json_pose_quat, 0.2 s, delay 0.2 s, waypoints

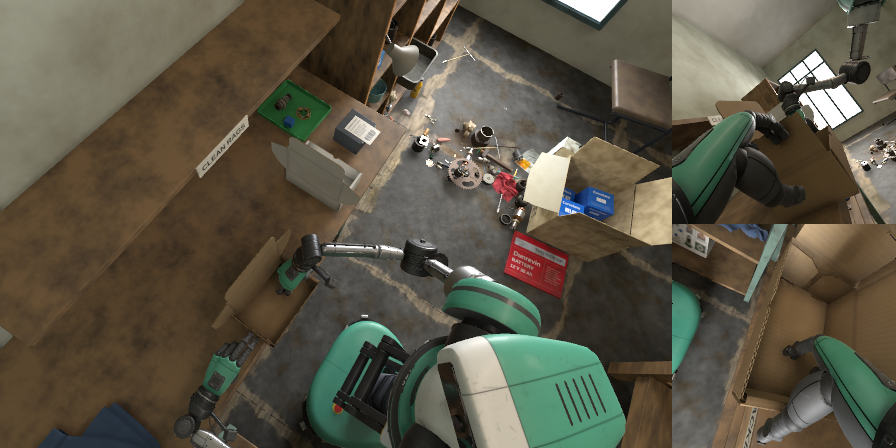R 466 -112 835, -8 -29 -95, 30 91 -30, 96, tips 15 -12 123, 23 103 125, 7 106 125, -10 40 66, -21 39 59. L 472 131 903, 0 -80 -60, -2 60 -80, 66, tips 15 -6 125, 24 -87 125, 6 -88 125, -10 -40 66, -21 -39 60. Base. Camera 356 120 1965, 9 -38 -92, -85 -52 13
{"right": {"position": [0.466, -0.112, 0.835], "rotation": [0.017, -0.158, -0.976, 0.150], "gripper": 0.096, "thumb": [0.015, -0.012, 0.123], "index": [0.023, 0.103, 0.125], "middle": [0.007, 0.106, 0.125], "ring": [-0.010, 0.040, 0.066], "little": [-0.021, 0.039, 0.059]}, "left": {"position": [0.472, 0.131, 0.903], "rotation": [0.006, 0.006, -0.894, 0.447], "gripper": 0.066, "thumb": [0.015, -0.006, 0.125], "index": [0.024, -0.087, 0.125], "middle": [0.006, -0.088, 0.125], "ring": [-0.010, -0.040, 0.066], "little": [-0.021, -0.039, 0.060]}, "base": [0.000, 0.000, 0.000]}

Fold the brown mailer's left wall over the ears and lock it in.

{"right": {"position": [0.465, -0.113, 0.825], "rotation": [0.026, -0.156, -0.973, 0.166], "gripper": 0.095, "thumb": [0.015, -0.011, 0.123], "index": [0.023, 0.105, 0.125], "middle": [0.006, 0.119, 0.123], "little": [-0.021, 0.040, 0.059]}, "left": {"position": [0.477, 0.107, 0.905], "rotation": [0.005, -0.009, -0.896, 0.444], "gripper": 0.067, "index": [0.024, -0.089, 0.125], "ring": [-0.010, -0.041, 0.066], "little": [-0.021, -0.039, 0.059]}}
